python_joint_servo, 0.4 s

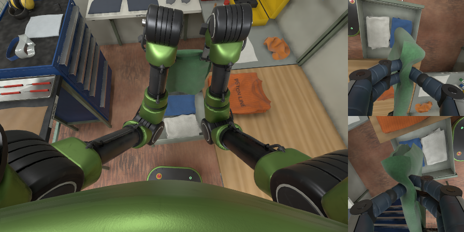R joints -19 30 132 -15 -110 -168, 546 -91 1239, 23 8 -97, -97 7 -23, 0, tips 0 -7 143, 12 11 145, -12 9 146. L joints -29 31 130 -29 -110 -162, 532 41 1239, 24 -6 -97, 96 19 22, 3, tips 0 9 143, 12 -10 144, -12 -11 145. Torso joints 690. Base. Head 3 66. Camera 94 3 1672, 40 2 -91, 5 -100 0
right.servo_j([-0.330, 0.527, 2.306, -0.262, -1.912, -2.928])
right.gripper.move(0.000)
right.move_thumb(0.000, -0.007, 0.143)
right.move_index(0.012, 0.011, 0.145)
right.move_middle(-0.012, 0.009, 0.146)
left.servo_j([-0.503, 0.541, 2.266, -0.502, -1.926, -2.819])
left.gripper.move(0.003)
left.move_thumb(0.000, 0.009, 0.143)
left.move_index(0.012, -0.010, 0.144)
left.move_middle(-0.012, -0.011, 0.145)
torso.move(0.690)
base.move(0.000, 0.000, 0.000)
head.move(0.051, 1.151)

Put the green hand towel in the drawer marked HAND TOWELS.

right.servo_j([-0.328, 0.512, 2.305, -0.259, -1.897, -2.925])
right.move_thumb(0.000, 0.005, 0.137)
right.move_index(0.012, -0.002, 0.140)
right.move_middle(-0.012, -0.003, 0.140)
left.servo_j([-0.501, 0.527, 2.265, -0.500, -1.913, -2.811])
left.gripper.move(0.000)
left.move_thumb(0.000, -0.003, 0.137)
left.move_index(0.012, -0.001, 0.140)
left.move_middle(-0.012, 0.000, 0.140)
torso.move(0.656)
head.move(0.048, 1.150)
